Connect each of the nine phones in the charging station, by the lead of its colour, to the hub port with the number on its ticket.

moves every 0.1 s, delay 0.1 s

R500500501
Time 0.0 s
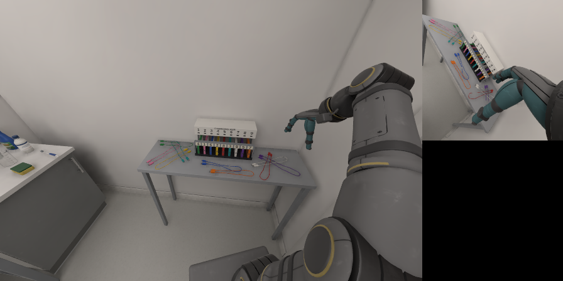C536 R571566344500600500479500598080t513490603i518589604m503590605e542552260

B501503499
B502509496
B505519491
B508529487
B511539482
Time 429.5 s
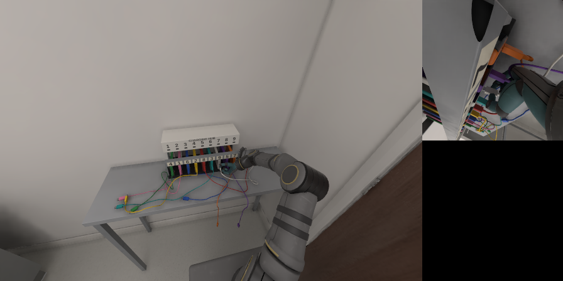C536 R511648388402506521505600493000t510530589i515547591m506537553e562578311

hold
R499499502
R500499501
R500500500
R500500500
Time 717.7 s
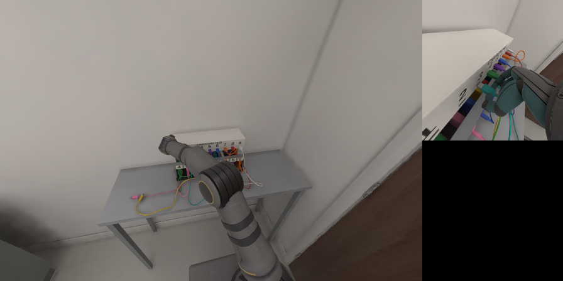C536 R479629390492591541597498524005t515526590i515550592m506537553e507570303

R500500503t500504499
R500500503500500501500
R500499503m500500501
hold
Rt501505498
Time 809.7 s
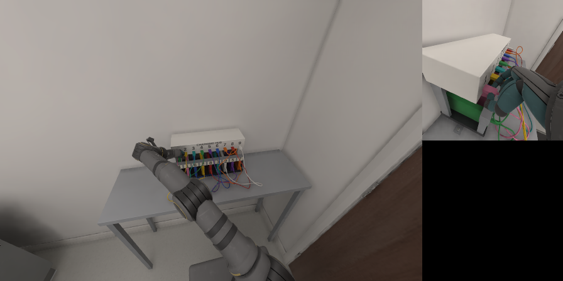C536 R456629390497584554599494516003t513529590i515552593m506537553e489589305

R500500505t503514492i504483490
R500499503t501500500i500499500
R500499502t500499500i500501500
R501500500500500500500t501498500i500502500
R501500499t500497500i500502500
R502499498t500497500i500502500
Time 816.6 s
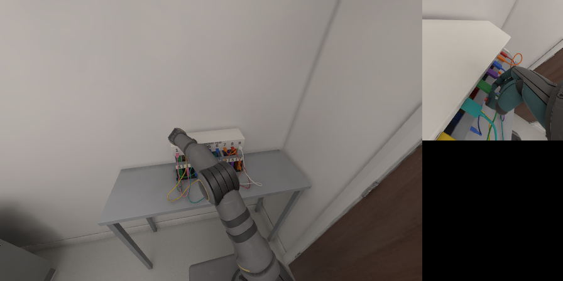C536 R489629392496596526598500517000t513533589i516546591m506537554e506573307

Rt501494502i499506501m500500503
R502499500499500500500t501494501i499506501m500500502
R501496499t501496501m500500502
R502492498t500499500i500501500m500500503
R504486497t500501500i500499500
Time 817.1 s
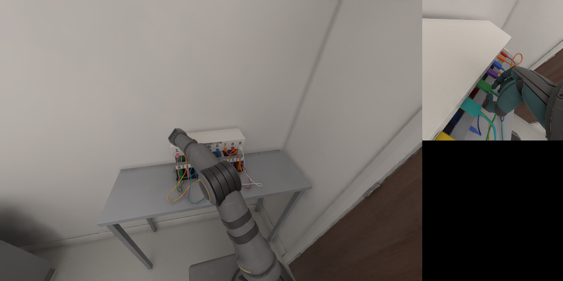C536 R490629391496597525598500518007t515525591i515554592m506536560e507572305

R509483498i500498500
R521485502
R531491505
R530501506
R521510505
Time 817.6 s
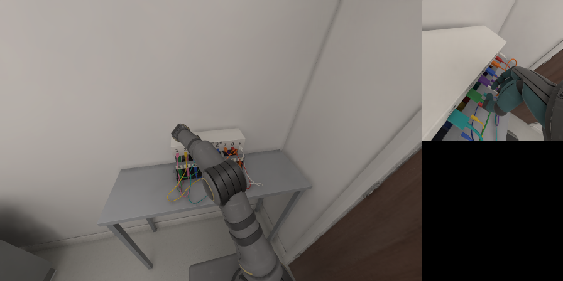C536 R497624391495597525598500518005t515527590i515552592m506537562e511568303

R510514503
R504514502
R502510501
R501508500
hold
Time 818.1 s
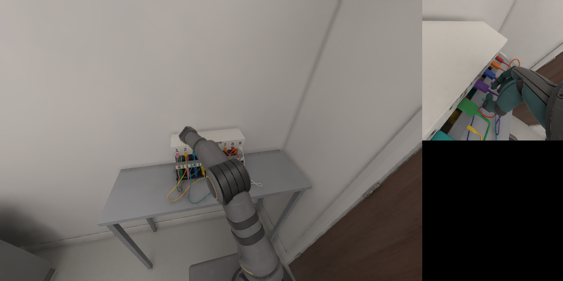C536 R501629392496597525598500518005t515527590i515552592m506537562e511569304

hold
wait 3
Rt500503500i501495500
hold
Ri501495500
Rt500503500i501495500
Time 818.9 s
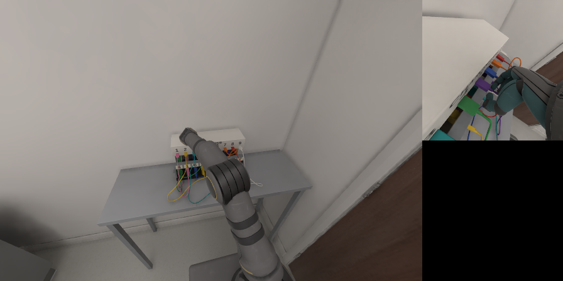C536 R501629392496597525598500518001t515529591i516548592m506537562e511569304

Rt500503500i500495500
Rt500503500i500495499
Rt500501499i500498499
Rt500505497i501494496m500500499
Rt501508495i502491494m500500497
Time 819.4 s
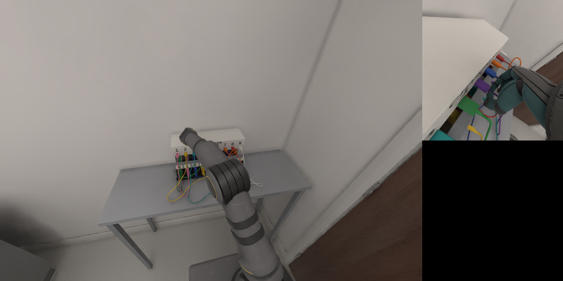C536 R501629392496597525598500518000t515530591i516545592m506537562e511569304

Rt501510495i502490494
Rm500500497
Rm500500497
R500499501
R500500503m500500497
R499500505
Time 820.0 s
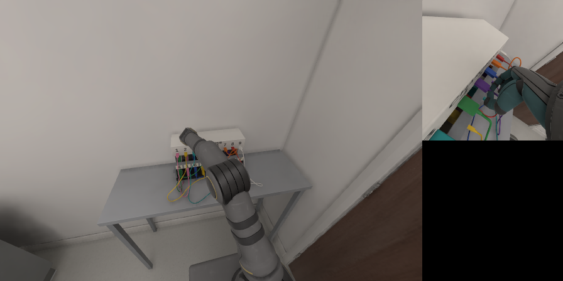C536 R501629392496597525598500518000t515531590i516544592m506537557e511569304

R499500507
R498500508m500500498
R498500509
R498501509
R498501509m500501499
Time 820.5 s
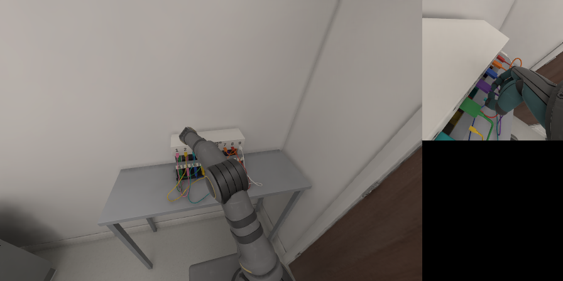C536 R500629394496597525599500517000t513532590i516544592m506537554e510571307

R497501509
hold
hold
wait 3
R498501505t503507497i502491495
R499500502t503502499i501497497m500499504
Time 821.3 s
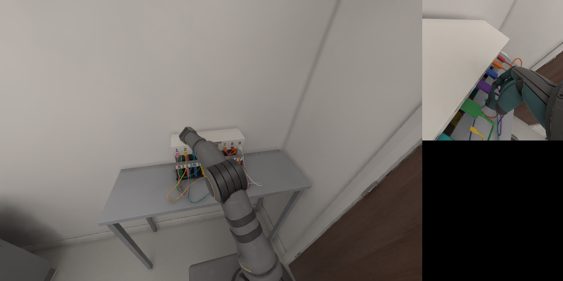C536 R500629395496597526599500517000t512532589i516545592m506538553e510571307

R500500500t502497501i499504499m500498506
R501500499t502495501i499506500m499499508
Ri499506500
R501499500t501496501i499505500
R501496499t500498500m500500502
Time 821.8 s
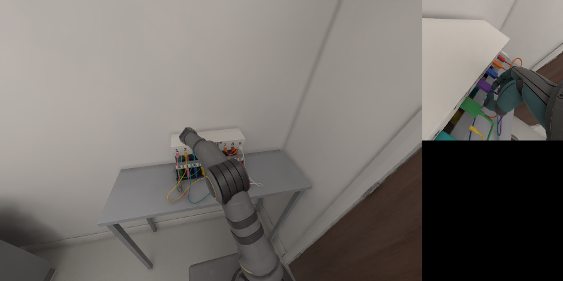C536 R501629393495597526598500518002t515528590i515551592m505536561e511569304

R502491498499500500500i500501500m500500501
R506483500496501500500t500501500i500499500
R513478503492502499500t500501500
R524481508488503498500
R534488511486503498500
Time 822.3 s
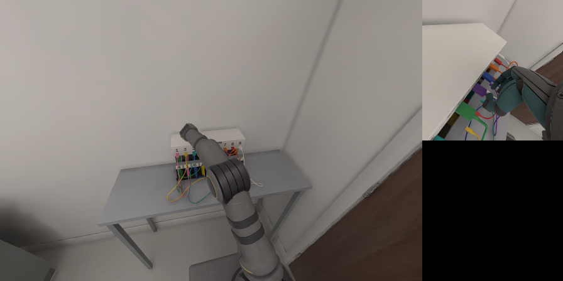C536 R503624393496598520599500516004t515528590i515552592m505536562e512571307

R542495513485503498500
R546498514486502498500
R549502513488502498500
R550505511491501499500
R544508507494500499500
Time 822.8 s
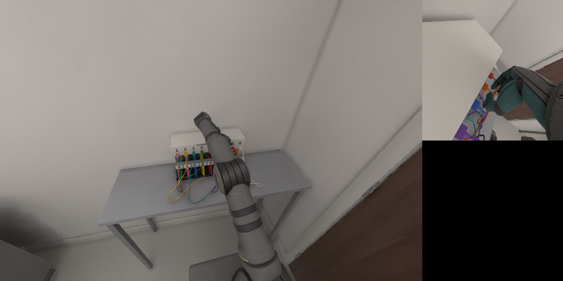C536 R522622398500600499599500513003t515528590i515552592m505536562e517580317

R534509503497500499500
R520510499498500499500
R510511496
R504511496
R501510496
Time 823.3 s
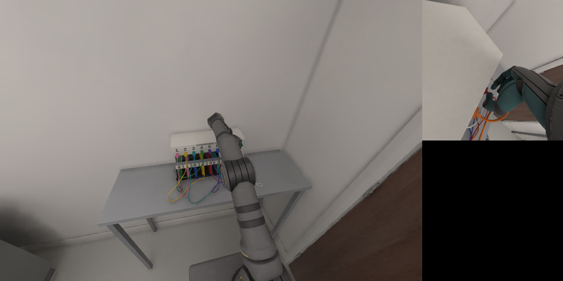C536 R533626398501600494599500512003t515528590i515552592m505536562e521579317

R500508498
R500505499
hold
R501501500
hold
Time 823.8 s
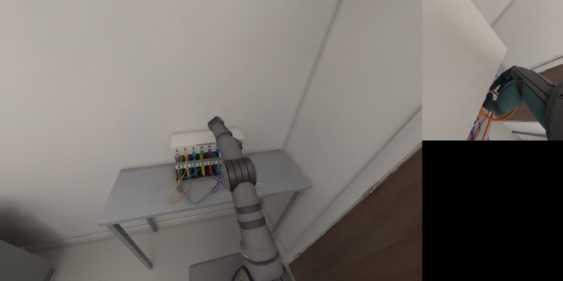C536 R533629398501600495599500513003t515528590i515552592m505536562e520578317

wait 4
R500499500
hold
hold
R500500499
hold
hold
Rt500501500i500497500
Rt500504500i501495500
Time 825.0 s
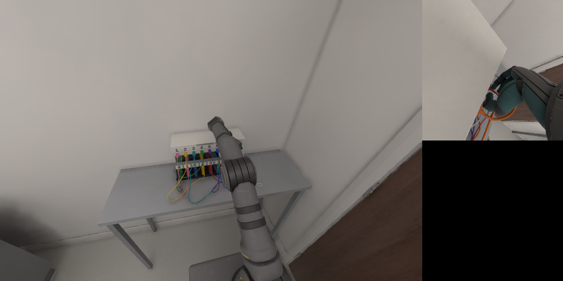C536 R533629397501600495599500513003t515528590i515551592m505536562e520578317

hold
Ri501495500
Rt500503500i501495500
Rt500503500i500499500
Rt500501499i500498499
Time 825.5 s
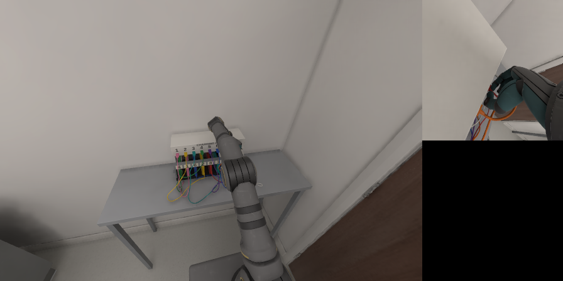C536 R533629397501600495599500513000t515532591i516546592m505536562e520578317

Rt501505497i501494496m500500498
Rt501508495i502490494m500500497
Rt501509495i502490494
Rm500500497
Rm500500497
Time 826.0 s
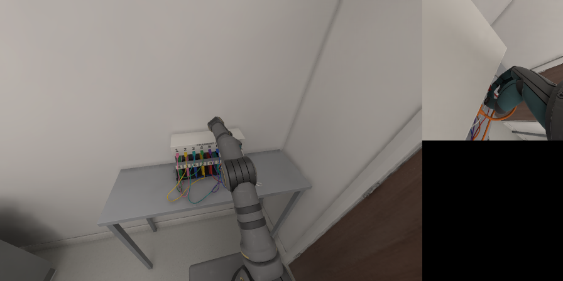C536 R533629397501600495599500512000t515532590i516545591m505536559e520578317

hold
R500500502m500500497
R500500504
R499500506
R499500507m500500498
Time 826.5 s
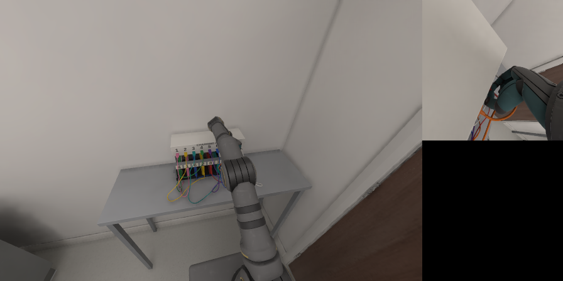C536 R533629398501600494599500512000t514533590i516545591m505536555e520579318

R498500508
R498500509
R498500508m500501499
R498501507
R498501507
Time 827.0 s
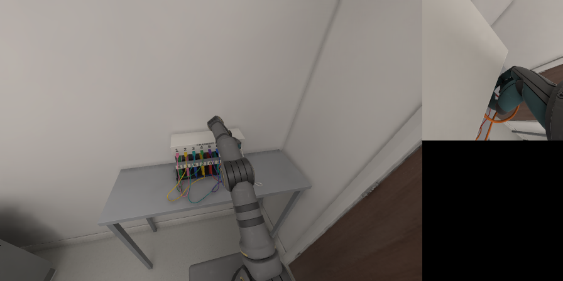C536 R533629400501600494599500512000t512533590i516545592m505537553e520581320

hold
hold
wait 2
R499501504t504507497i502492495
R500501501t503502498i501497497m500500503
R500500499t503496500i499504499m500501506
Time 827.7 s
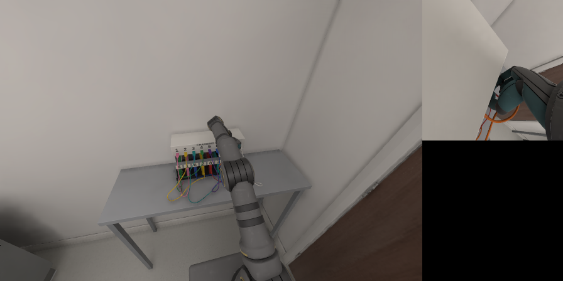C536 R533629399501600495599500512000t513533590i517545592m505537554e520581320

R501500499t501494501i498506500m500499509
Rt502494501i499507500
R501499499t501495501i499505500m500499503
R501497500t500498501i499502500m500500501
R500494500
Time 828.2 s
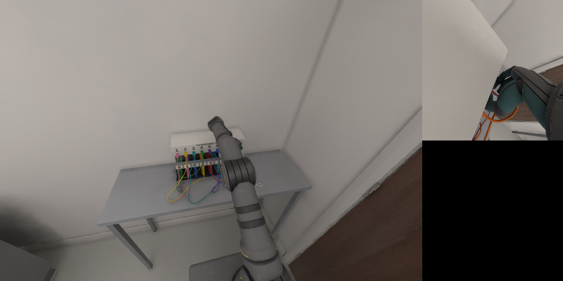C536 R533629398501600495599500513006t515526590i515553592m505536562e520579317

R500489501t500501500i500499500
R500484502
R498477503502499501500
R496472503504498501500
R490468500509496502500
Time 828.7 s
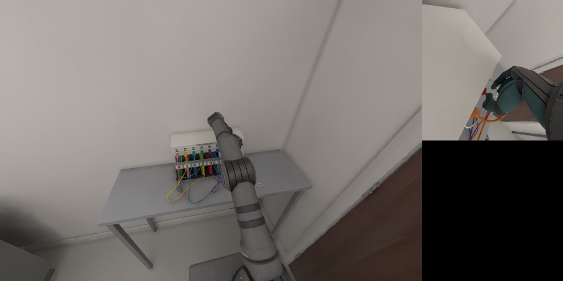C536 R532622399500600497599500513004t515527590i515552592m505536562e520579317

R483467495513495502500
R475473490518496503500e500463464
R469480485520498503500
R465489483521500504500
R462494481520500504500
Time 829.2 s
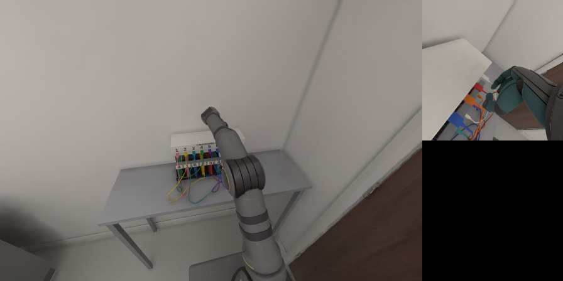C536 R521611396496597522598500518004t515527590i515552592m505536562e520565303

R461499480519500504500
R461502480518500503500
R464503482516500503500
R471503486512500503500
R482501491507500502500
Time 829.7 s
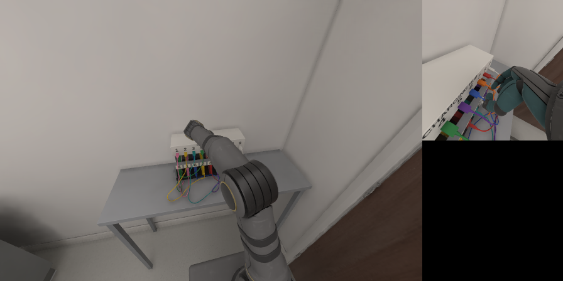C536 R505611388491588547598500518004t515527590i515552592m505536562e519558291

hold
R499500500
R501500501500500500500
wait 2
R507497496499499500500t500496500i500503500
R514493490498498499500t499491500i499509500
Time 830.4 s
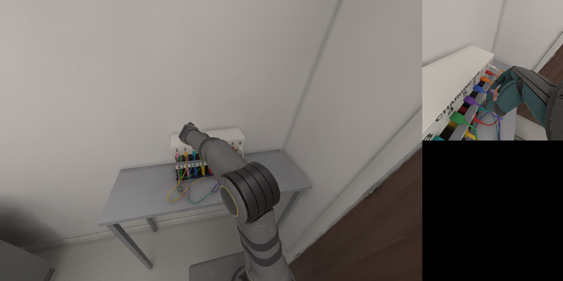C536 R503611387491587549598500518005t515527590i515553592m505536562e519558289

R528487480497496499500t498486501i498514500
R539483473496495499500t498484503i498517503
R551481468495494498500t499482508i499518509
R558483468494493498500t499484512i499518513
R565488471493493498500t500481510i500517509
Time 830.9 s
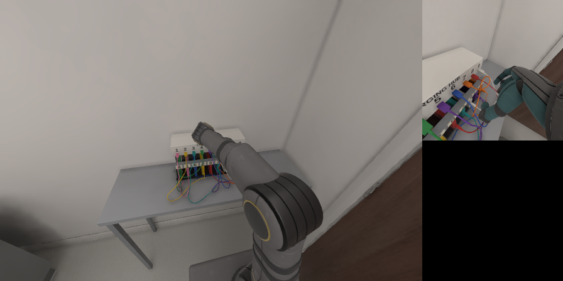C536 R520604376489590543597499526040t513504598i512578601m505537562e530552275

R569494475493492498500t501486505
R572497479493493498500t500492501i501505499
R572499480493493498500t500496499
R569499482494494498500
R562500483495494498500i500501500
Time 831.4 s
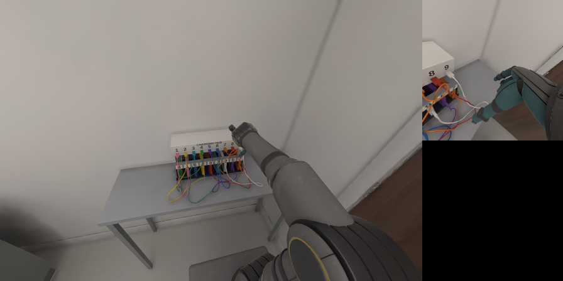C536 R550603365487594533593500537059t513490603i513589604m505537562e539552260

R548500487496495498500
R534500491497496499500
R518500496498498499500
hold
hold
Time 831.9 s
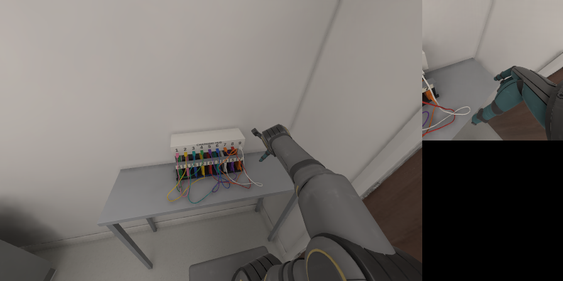C536 R565603361487595528591500542061t513489603i513589604m505537562e541552257

hold
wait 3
R500500502
hold
hold
hold
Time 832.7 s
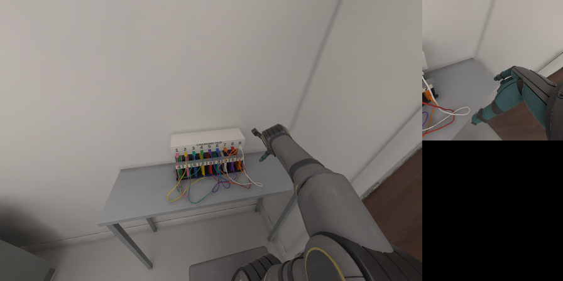C536 R565603361487595528591500542061t513489603i513589604m505537562e541552257

hold
hold
hold
hold
hold
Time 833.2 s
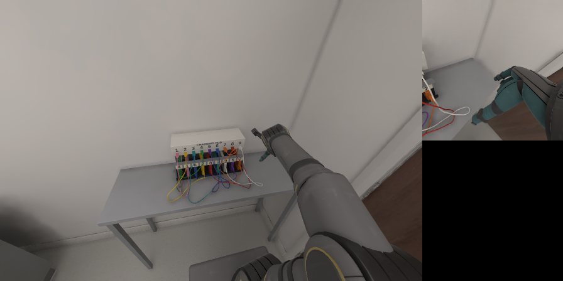C536 R565603361487595528591500542061t513489603i513589604m505537562e541552257

hold
hold
hold
hold
hold
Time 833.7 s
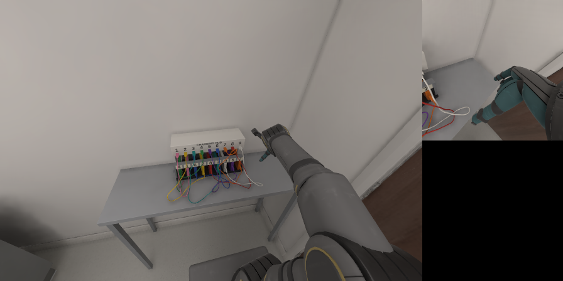C536 R565603361487595528591500542061t513489603i513589604m505537562e541552257

done
